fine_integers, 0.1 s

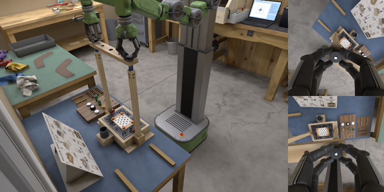R 681 -117 1263, 0 0 -100, -7 -100 0, 9, tips 19 -12 146, 18 13 146, -18 13 146, -18 -13 146. L 680 207 1263, 0 0 -100, 67 -74 0, 16, tips 19 15 146, 18 -16 146, -18 -16 146, -18 16 146. Base. Camera 1171 916 1663, -50 -63 -60, -75 65 -6
68147,-11726,126330,31378,-1151,-23,853,1854,-1172,14565,1842,1280,14618,-1842,1348,14594,-1842,-1290,14591,67997,20669,126346,-29318,-11278,66,1553,1851,1525,14622,1842,-1628,14628,-1842,-1553,14614,-1842,1592,14586,0,0,0

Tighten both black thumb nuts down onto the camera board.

68177,-11765,126356,31347,1765,-36,1378,1853,-1475,14563,1842,1583,14615,-1842,1703,14592,-1842,-1587,14588,68032,20659,126335,-28116,-14005,91,2641,1855,2113,14617,1842,-2093,14628,-1842,-2096,14616,-1842,2062,14590,-10,8,2
